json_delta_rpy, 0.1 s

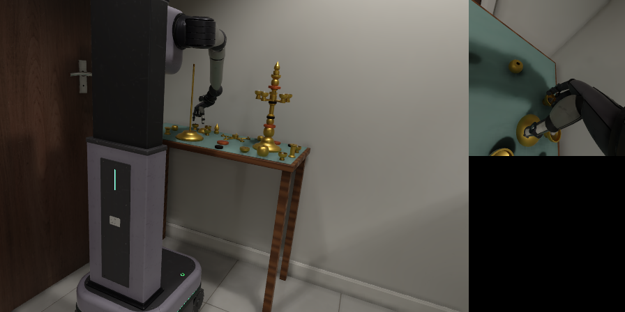R 540 89 825, -6 3 -100, 42 91 1, 50, tips 12 -4 105, 12 82 105, 5 36 62, -8 34 55. Base. Camera -937 -729 1089, 90 36 -25, 39 -92 10

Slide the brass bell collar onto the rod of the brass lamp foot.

{"arm": {"position": {"x": 1.2, "y": -3.7, "z": -8.7}, "rotation": {"roll": -0.2, "pitch": -0.2, "yaw": 1.8}, "grip": 0.62}}
